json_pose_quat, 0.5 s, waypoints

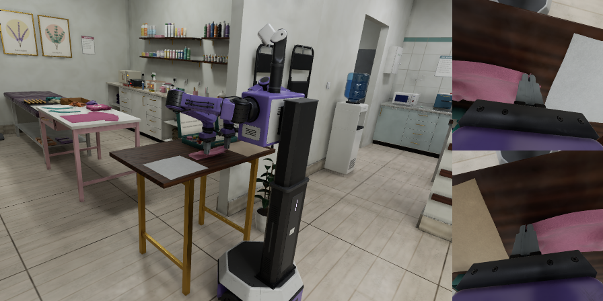R 395 -59 55, 1 0 -100, 0 100 0, 2. L 393 121 55, 1 0 -100, 0 100 0, 2. Base. Camera -735 1213 579, 63 -71 -31, -73 -68 7
{"right": {"position": [0.395, -0.059, 0.055], "rotation": [0.003, -0.001, 1.000, 0.000], "gripper": 0.002}, "left": {"position": [0.393, 0.121, 0.055], "rotation": [0.004, -0.001, 1.000, -0.001], "gripper": 0.002}, "base": [0.000, 0.000, 0.000]}

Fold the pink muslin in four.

{"right": {"position": [0.395, -0.060, 0.131], "rotation": [0.001, -0.001, 1.000, 0.000], "gripper": 0.004}, "left": {"position": [0.395, 0.122, 0.130], "rotation": [0.003, -0.001, 1.000, 0.000], "gripper": 0.000}}
